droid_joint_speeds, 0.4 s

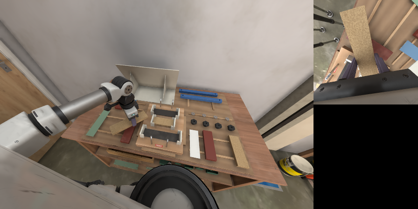R joints -108 106 86 127 75 83 20, 518 259 125, 0 1 -100, 62 78 1, 50. Torso joints 618. Base. Camera 246 26 591, 66 22 -72, 32 -95 0

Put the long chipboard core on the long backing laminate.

[0.41, 0.00, -0.16, 0.49, -0.04, -0.03, 0.26, 0.60, 0.000, 0.000, 0.000, 0.000]
